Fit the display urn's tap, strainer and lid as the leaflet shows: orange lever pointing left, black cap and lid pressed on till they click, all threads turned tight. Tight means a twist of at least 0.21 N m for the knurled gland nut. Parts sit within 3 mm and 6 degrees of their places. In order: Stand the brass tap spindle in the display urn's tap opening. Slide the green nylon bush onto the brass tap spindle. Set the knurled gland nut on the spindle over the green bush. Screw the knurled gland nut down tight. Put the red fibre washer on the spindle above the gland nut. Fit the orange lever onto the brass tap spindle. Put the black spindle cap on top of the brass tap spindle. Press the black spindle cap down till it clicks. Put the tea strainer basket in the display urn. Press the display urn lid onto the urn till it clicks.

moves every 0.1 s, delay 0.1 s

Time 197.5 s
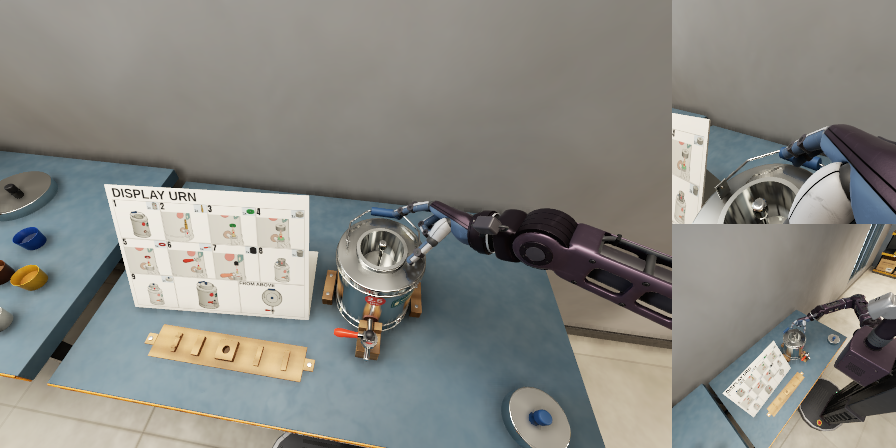C551 R530603326424565494492501600081t512489603i520589604m505590605r492533555l482533550e610566257

R529490490499517497500t500509501m500487500
R536502487498522495500t500507500i500494499m500494500
R538518487497526494500t500506500i500498499m500496500
R535531488497528494500t500506500i500498500m500497500
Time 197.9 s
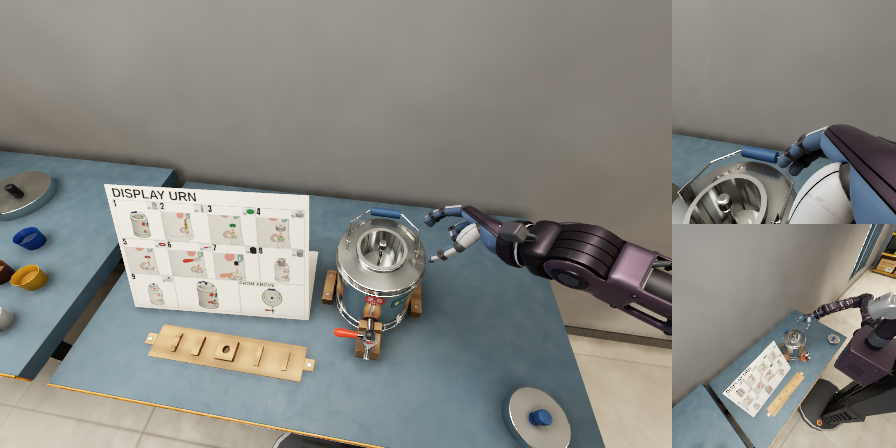C551 R543601323429569511518502598065t513500604i520577605m505578605r492533555l482533550e614564246

R533541489498528494500t500502500i500498500m500499500
R531546490498526495500m500499500
R530550490498525495500
R529550491498524495500i500501500
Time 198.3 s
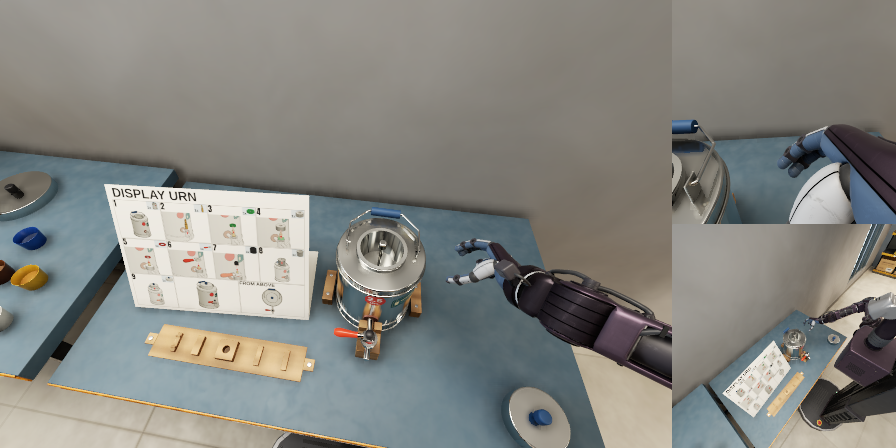C551 R557619319443575533553503585059t513503604i520574605m505576605r492533555l482533550e615568237

R528547492498523495500e494520499
R525543492498521495500e494519502
R519533494499516496500
R512522496499511497500
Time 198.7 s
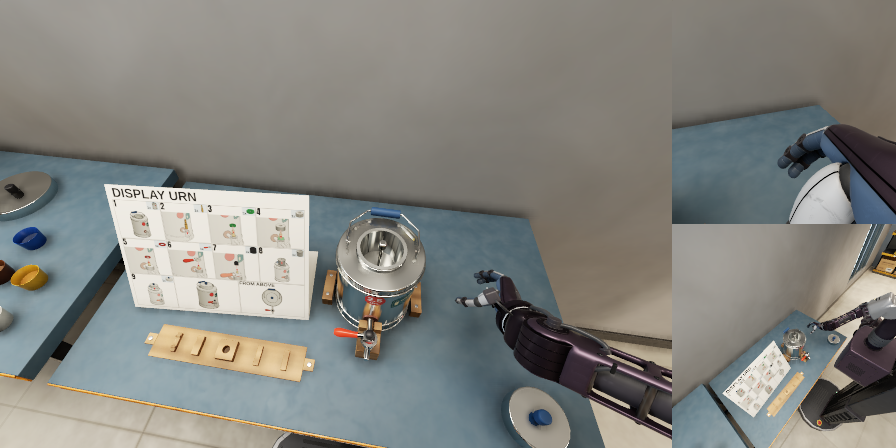C551 R569637316460579546576501565059t513503604i520575605m505575605r492533555l482533550e612576236

R506511498499506498500
hold
hold
hold
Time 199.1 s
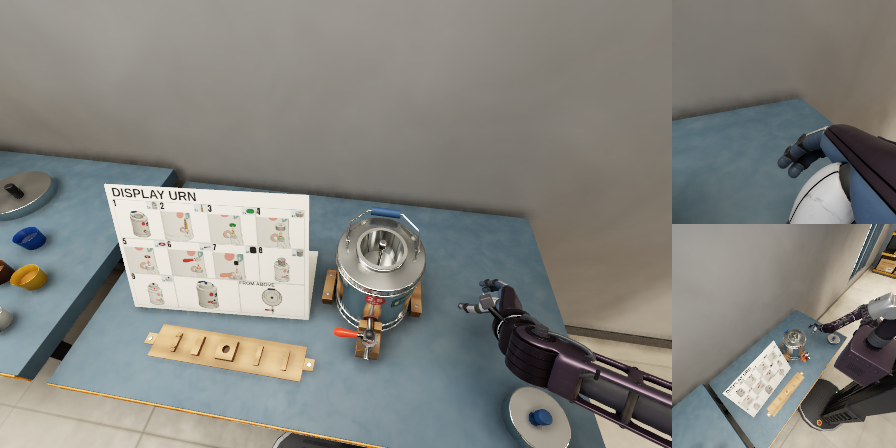C551 R572641315465580548581500559059t513503604i520575605m505575605r492533555l482533550e611579237

hold
hold
R500499501
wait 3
B497499500
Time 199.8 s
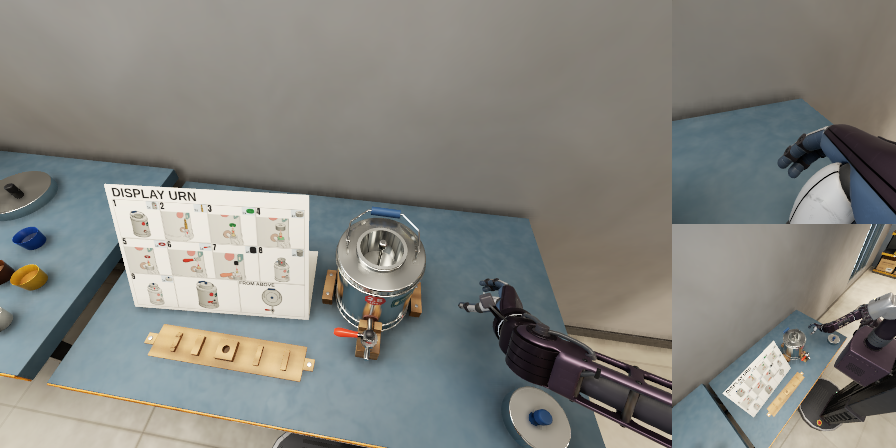C551 R572641315465580548581500559059t513503604i520575605m505575605r492533555l482533550e611579237

B490494500
B479486500
B467479501
B458474501
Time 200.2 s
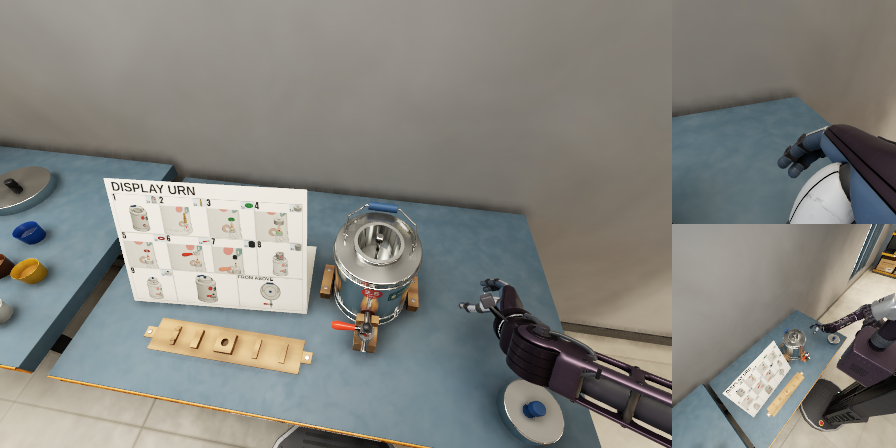C551 R573641315465580548581500559059t513503604i520575605m505575605r492533555l482533550e611579236

B451469501
B447466500
B445465500
B446466501
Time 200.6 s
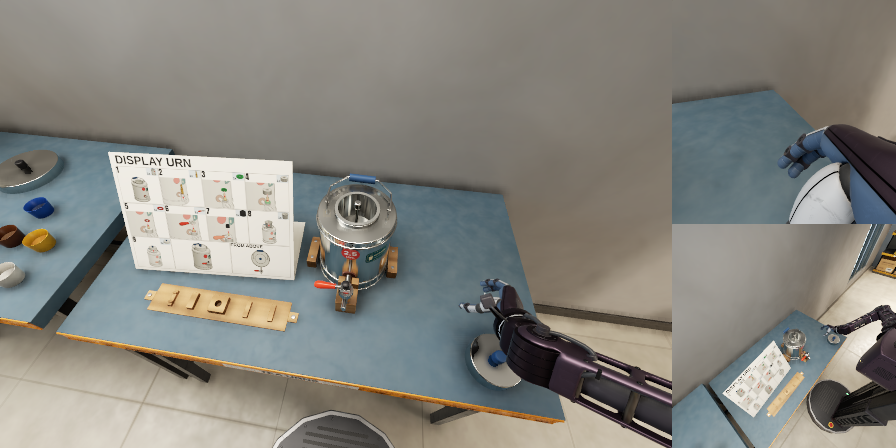C551 R572641315465580548581500559059t513503604i520575605m505575605r492533555l482533550e610579240

B449468501
B456473501
B464477500
B475484500
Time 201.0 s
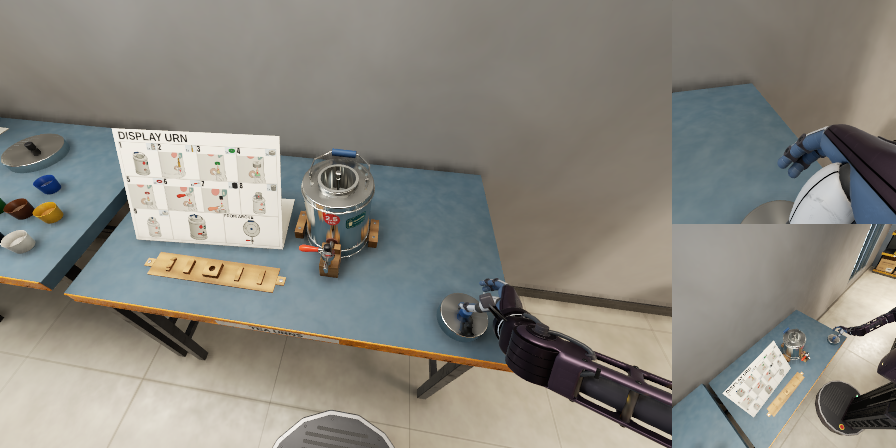C551 R572641316465580549581500559059t513503604i520575605m505575605r492533555l482533550e610579240

B486491500
R498501504
hold
hold
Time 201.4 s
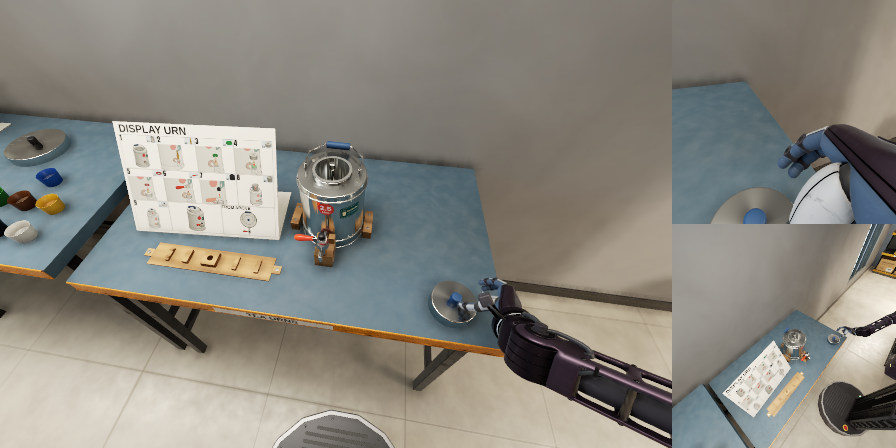C551 R572641316465580548581500559059t513503604i520575605m505575605r492533555l482533550e611580238

hold
hold
hold
hold
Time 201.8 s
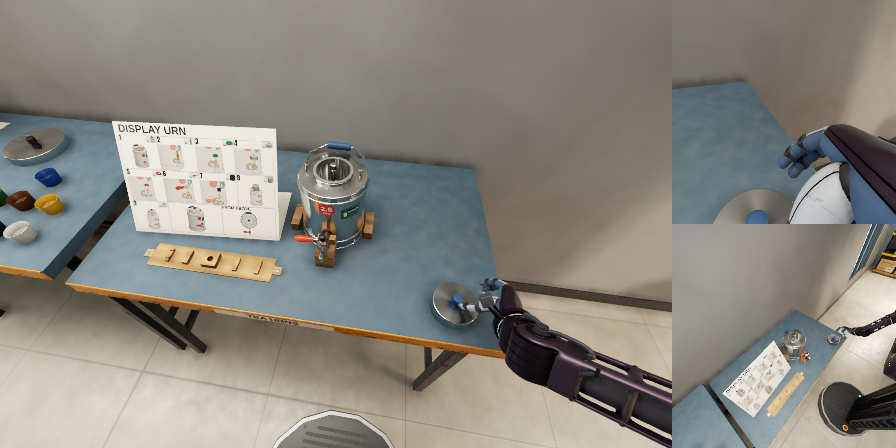C551 R572641316465580548581500559059t513503604i520575605m505575605r492533555l482533550e611579237

hold
R499508499
R500516498
R500519498
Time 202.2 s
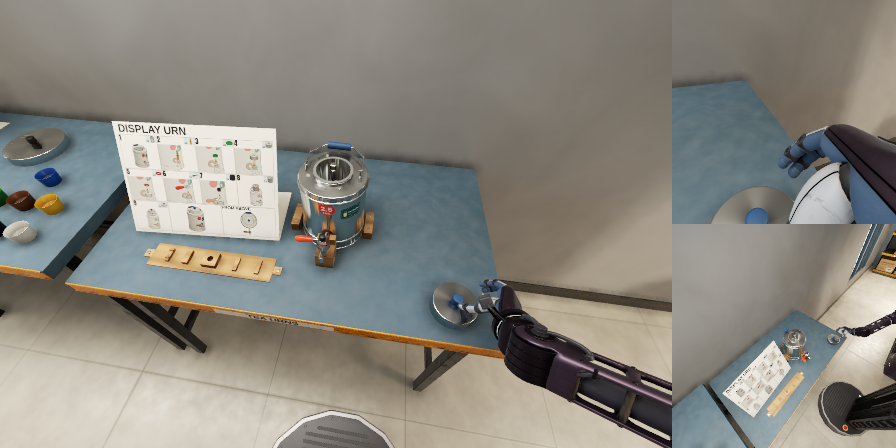C551 R572643315465580548581500559059t513503604i520575605m505575605r492533555l482533550e611580237

R500516498
R500509499
hold
R499500500
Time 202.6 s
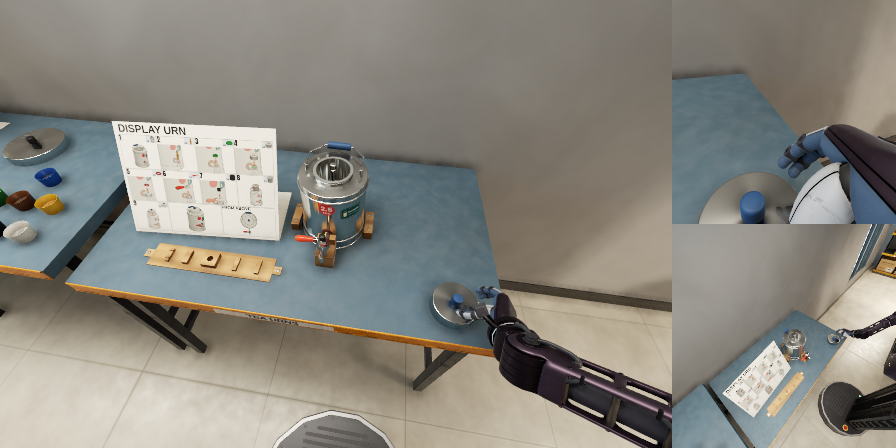C551 R572649315465580548581500559059t513503604i520575605m505575605r492533555l482533550e610583237

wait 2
R497505505499501499500t500506500i500493500m500495500
R495509509
R494511510t500506500i500494500m500495500
R494511509t500505500i500495500m500495500
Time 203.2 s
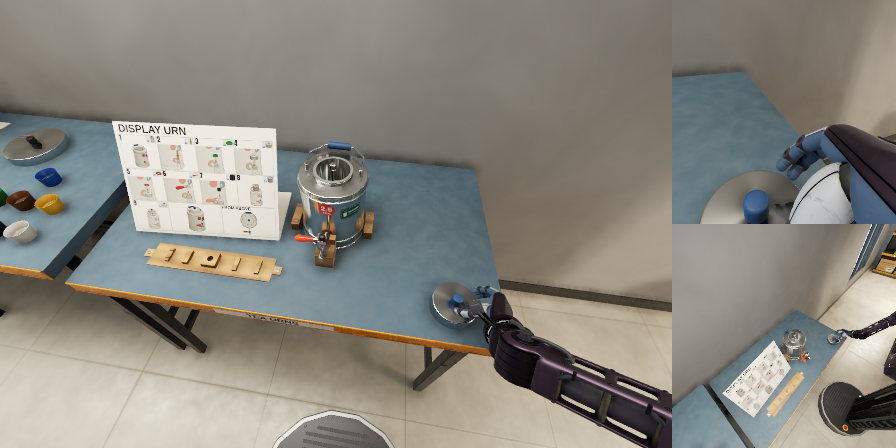C551 R572651316466581548581500558051t513507604i520570605m505572605r492533555l482533550e608585238

R494510507t500505500i500495500m500495500
R495509506t500504500i500495500m500495500
Rt500504500i500495500m500495500
R498502501t500504500i500496500m500495500
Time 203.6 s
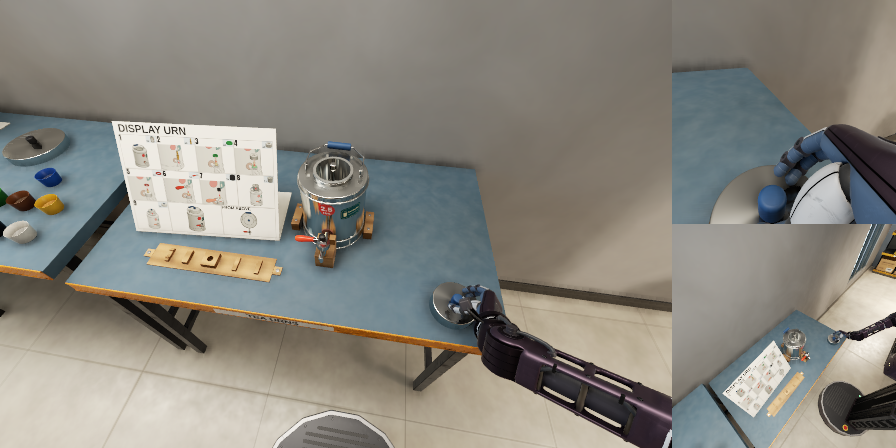C551 R570655320466581548581500558039t513513604i520564605m505566605r492533555l482533550e606589241

Rt500504500i500496500m500495500
Rt500504500i500496500m500495500
Rt500504500i500496500m500495500
Rt500504500i500496500m500495500
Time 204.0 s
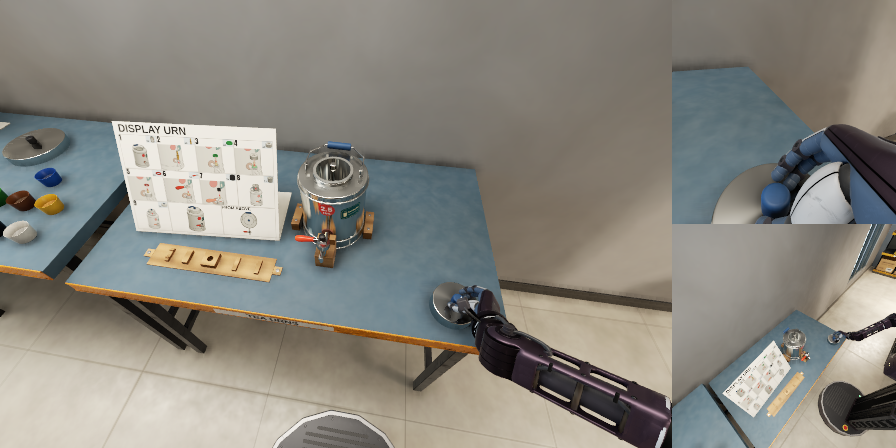C551 R570655320466581548581500558029t513517604i520559605m505559605r492533555l482533550e605590241

Rt500504500i500496500m500495500
Rt500504500i500496500m500495500
Rt500499500i500496500m500498500
Rt500501500i500499500m500499500
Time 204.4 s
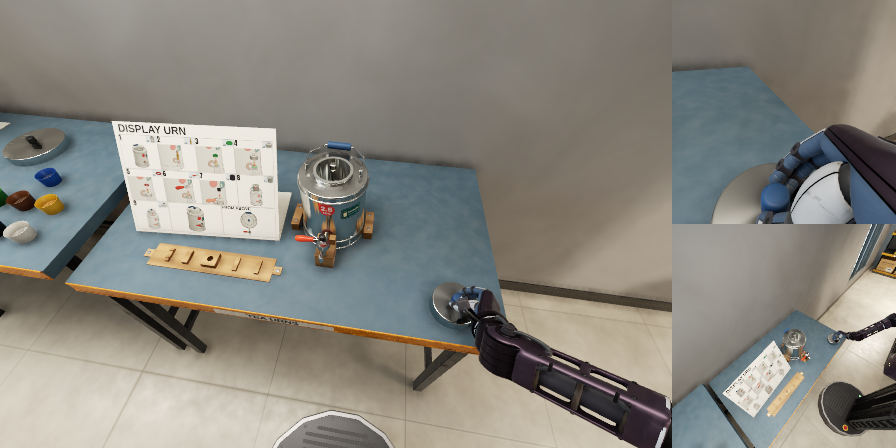C551 R570655320466581548581500558020t513521605i520554605m505554606r492533555l482533550e605590241

Rt500509498i500498499m500497498r500500499
Rt501517495i499495498m500493497r500500498l500500498
Rt502521493i499492497m500491496r500500497l501500498
R499498500t502519494l501500498
R499493500i498491497m500490496r500500498l501500498
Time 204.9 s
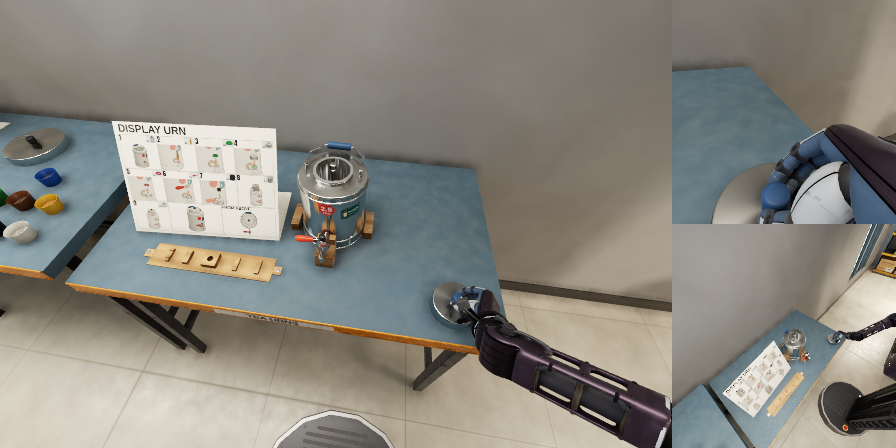C551 R570655320466581548581500558017t513523604i520553605m505553605r492533553l482533548e605590241

R499487501r500500498l500500498
R497483502m499490496r500500498l500500498
R494482505500499500500
R486477512500497500500r500500498l500500498e502493511
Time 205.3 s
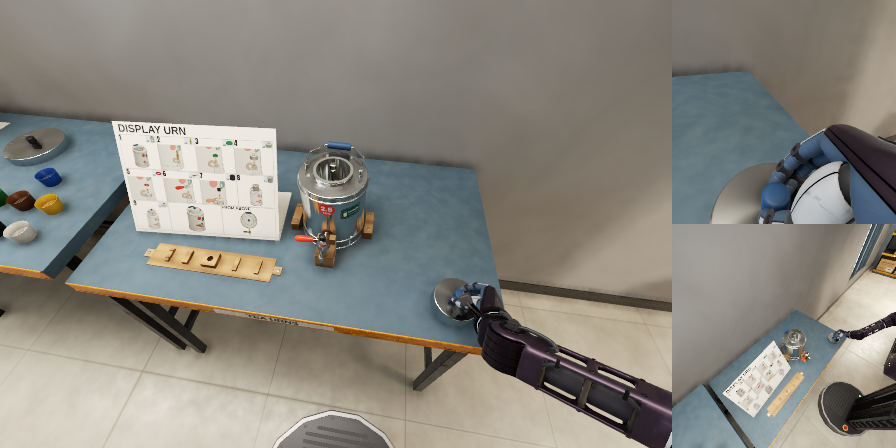C551 R569650320466581548581500558017t513523604i519553605m505553605r492533551l482533546e606588241

R479472519500495500500e499494518
R472467525500494500500e496496524
R469463529500494501500
R467461530500493501500t501519494r500501499l500501499
